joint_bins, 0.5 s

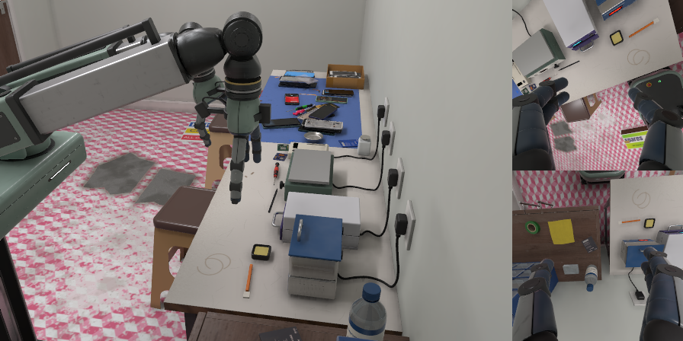R joints -9 110 244 0 -110 -81, 666 -71 1161, 0 0 -100, 0 100 0, 126, tips 0 -75 146, 12 74 147, -12 74 147. L joints 11 108 44 -5 -94 49, 537 286 1084, 22 13 -97, -46 -86 -22, 88, tips 0 55 146, 12 -50 147, -12 -50 147. Torso joints 668. Camera 809 -800 1569, -14 87 -48, 99 16 0

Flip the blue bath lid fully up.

128 128 128 128 128 128 255 128 128 128 128 128 128 128 128 128 107 105 115 123 182 88 179 128 127 128 128 126 128 128 126 128 128
